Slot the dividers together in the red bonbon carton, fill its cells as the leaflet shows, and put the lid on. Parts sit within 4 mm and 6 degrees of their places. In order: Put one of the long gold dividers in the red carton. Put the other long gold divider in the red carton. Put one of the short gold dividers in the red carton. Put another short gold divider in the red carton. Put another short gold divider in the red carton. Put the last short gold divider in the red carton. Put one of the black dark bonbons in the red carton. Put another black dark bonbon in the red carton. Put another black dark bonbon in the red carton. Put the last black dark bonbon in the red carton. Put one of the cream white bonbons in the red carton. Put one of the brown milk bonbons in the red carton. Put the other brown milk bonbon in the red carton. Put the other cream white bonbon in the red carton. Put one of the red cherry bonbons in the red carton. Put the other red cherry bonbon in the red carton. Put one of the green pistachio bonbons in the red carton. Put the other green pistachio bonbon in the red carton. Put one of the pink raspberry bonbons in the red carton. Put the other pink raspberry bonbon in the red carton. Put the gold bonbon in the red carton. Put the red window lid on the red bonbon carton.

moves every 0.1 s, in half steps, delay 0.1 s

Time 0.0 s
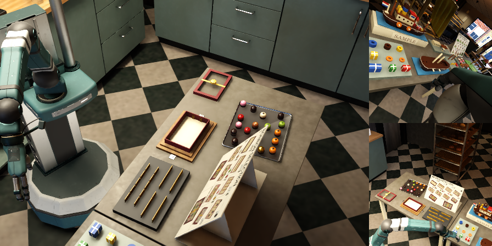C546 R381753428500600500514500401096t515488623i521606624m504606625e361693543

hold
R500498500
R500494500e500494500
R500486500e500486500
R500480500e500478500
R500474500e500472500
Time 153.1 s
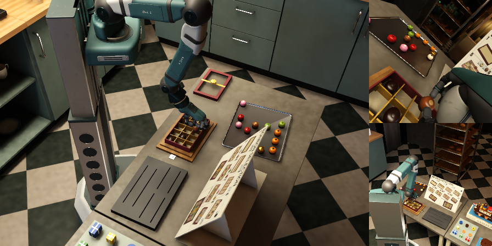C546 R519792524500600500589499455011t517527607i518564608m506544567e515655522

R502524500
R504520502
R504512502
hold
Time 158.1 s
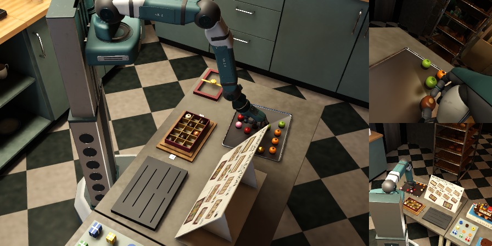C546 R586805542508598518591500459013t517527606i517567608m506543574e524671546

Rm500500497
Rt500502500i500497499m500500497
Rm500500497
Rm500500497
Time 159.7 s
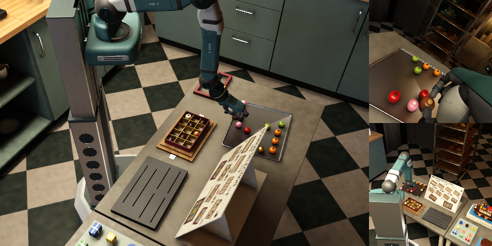C546 R559789539510598517588499453012t517528607i518564608m506544567e521651542

R394500490500510502500
R394500490500512502500
R394500490500512500500
R396500490500512500500
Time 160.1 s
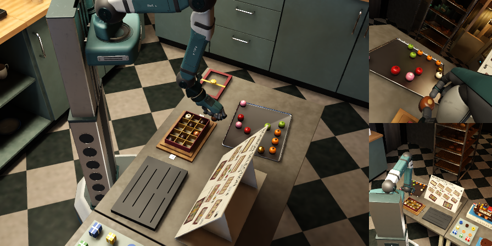C546 R537788537511598517585500447012t517528607i518564608m506544567e519650537

R396500490500514502500
R396500490500516502500
R398502491500518500500
R412508492500516500500
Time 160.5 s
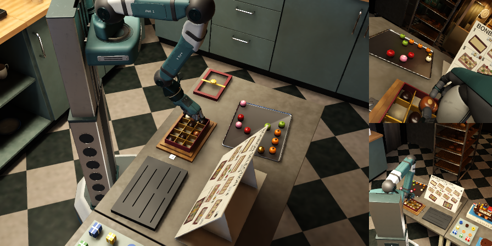C546 R515788535513598515578500438012t517528607i518564608m506544567e517656528

R436514494500514500500
R462518496
R484522497500504502500
R496524498
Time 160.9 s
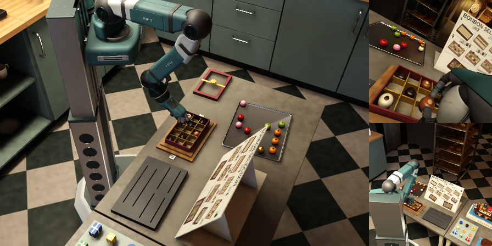C546 R503791534514598514573500432012t517528607i518564608m506544567e515666520

R500526498
R502524500
R506520501500498500500
R504512500
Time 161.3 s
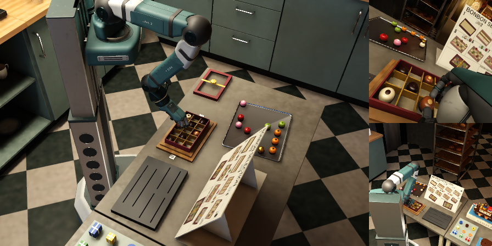C546 R503796533514598515573500431012t517528607i518564608m506544567e515671519

hold
R500500500
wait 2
Rt500501499i500498499
Rt499500500i500499500
Rt500498500i500502500
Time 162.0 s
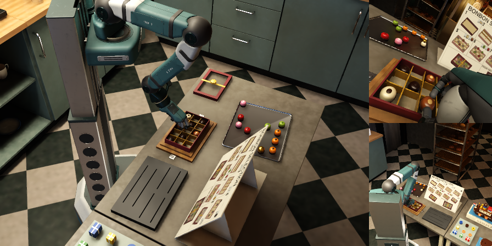C546 R503797533513598515573500432012t517528607i518564608m506544567e516672520

Rt500495500i500505500
Rt500495500i500507500m500500501
Rt500497500i499505500m500499504
Rm500499505
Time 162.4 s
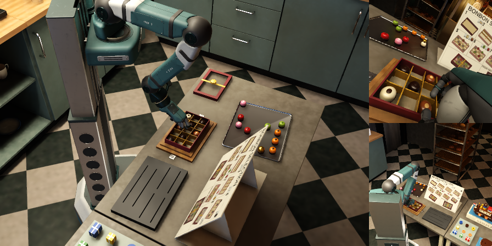C546 R503797533513598515573500432018t517523607i518568608m506544567e516672520

Rm500500505
R500492500m500500504
R500478500
R519468494498496500500
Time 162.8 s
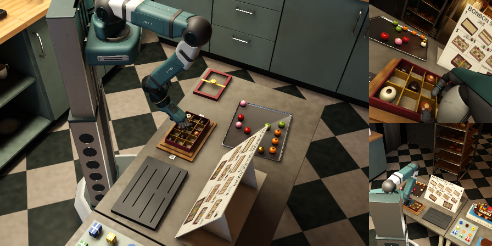C546 R503797533513598515573500432019t517523607i517571608m506544573e516672520

R548466484494486503500
R572476477489478505500
R591488472487474507500
R599498471487474507500
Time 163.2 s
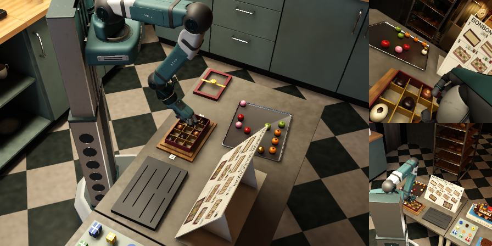C546 R512791530510599511579498439019t517522607i517571608m506543574e516660522

R601500469485474507500
R601500469485474507500
R601498469485474507500
R601500471485474507500
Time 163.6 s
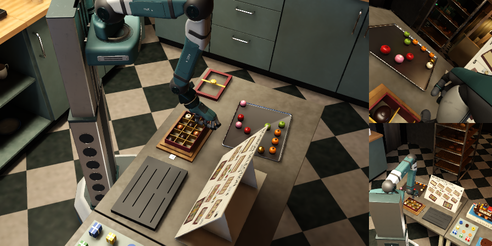C546 R534791524504600502590497456019t517522607i517571608m506543574e516652527

R601500471486476505500
R601500471486476505500
R601500469486476505500
R599502469486478505500
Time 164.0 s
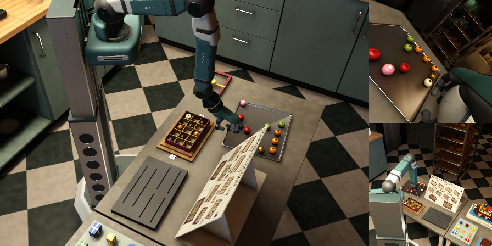C546 R555791517500600491596498474019t517522607i517571608m506543574e517651530

R595508471486478505500
R574516479490482503500
R539530490494490501500
R512528497
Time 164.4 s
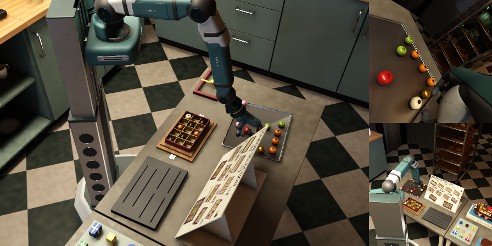C546 R575793511498598481599500489019t517523607i517571608m506543574e519658531

R500514500
hold
R500500502
hold
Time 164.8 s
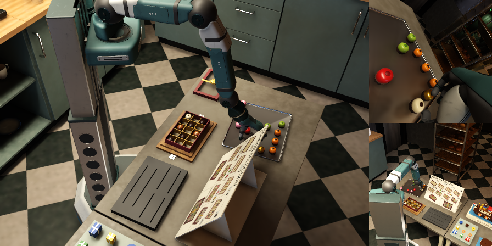C546 R576797510498598480600500490019t517523607i517571608m506543574e520662531

R500510500
R502526498
R502536500
R502538500
